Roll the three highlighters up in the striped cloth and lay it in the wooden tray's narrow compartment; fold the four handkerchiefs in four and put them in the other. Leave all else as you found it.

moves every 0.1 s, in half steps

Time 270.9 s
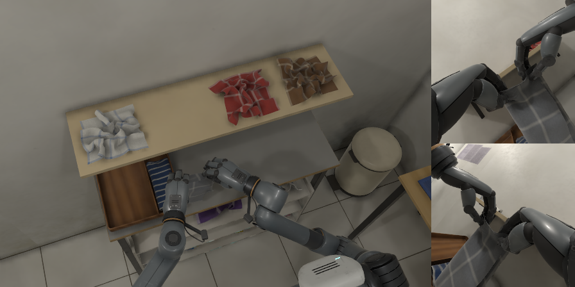C560 R500802396439569538441428536000t517541622i524556624m506556624r487551621e611841346 L481802389502569573498573431000t518460621i524444624m506442624r487447621e439785258

R431496480e475472546 L429496479502496501500t500497499i500503499m500501500
R431496478501498503500e471470545 L431496480504496501500
R431496478501498503500e470468542 L431496480
R431498480501496503500e466464541 L429498479503498499500
R431498480e463460540 L429498479t500494499i500505499
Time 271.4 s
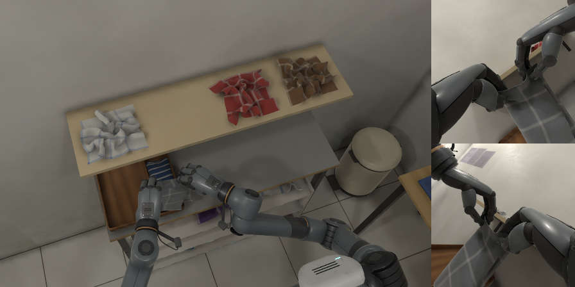C560 R481801390437568538442426534000t517541622i524556624m506556624r487551621e602832358 L462801383500567574500574433000t517460621i524444624m506443624r487447621e444789245

R433498479e459458537 L428498481500496500500t501493498i500506498m500502499
R431498478500498500500e458454536 L428498481502496501500t500497499i500503499m500501499
R431500480500496500500e455452531 L431498480i500504499m500502500r500501500
R431500480e453450526 L431498480t500496499i500505499m500502500
R439500481e456458516 L438498482500498500500t500496499i500504499m500501500
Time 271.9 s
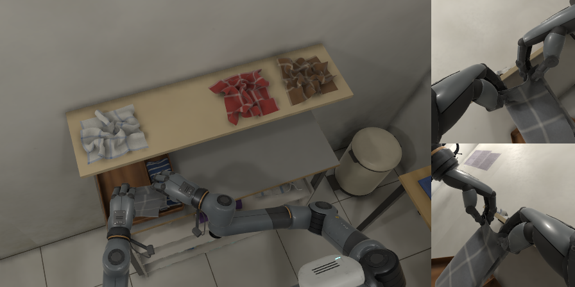C560 R462801385436568537441426533000t517541622i524556624m506556624r487551621e590819367 L442800378499567574501574433000t517460622i524445624m506443624r487448621e448794239

R454498486e463476502 L454500486
R473498493e476490496 L471498492i500504499m500501500r500501500
R491498497499498502500
R500500500 L500498500
Lt501495499m500502499
